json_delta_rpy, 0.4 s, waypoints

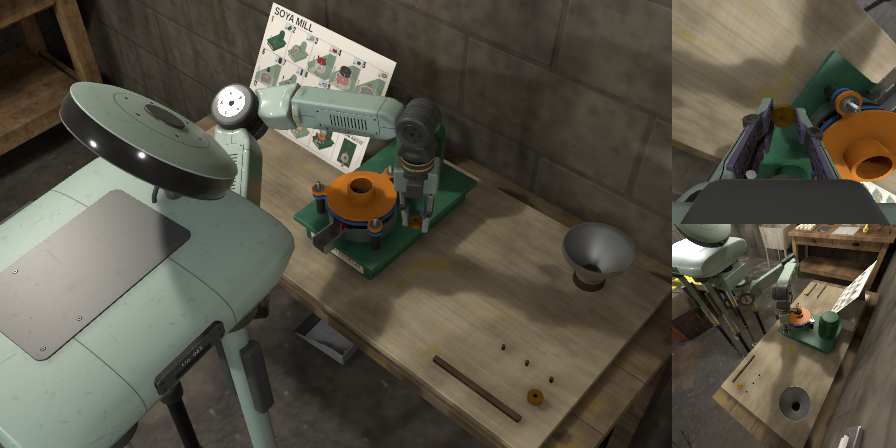R 607 -136 175, 0 -1 -100, -45 90 -1, 27. Base. Camera -312 -705 1285, 53 45 -72, 61 -79 -5

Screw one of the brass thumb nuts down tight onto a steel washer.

{"arm": {"position": {"x": -24.6, "y": 33.9, "z": 29.8}, "rotation": {"roll": 0.0, "pitch": 0.2, "yaw": 32.5}, "grip": 0.00}, "base": {"forward": 0.0, "left": -0.2, "turn_left": 0.0}}
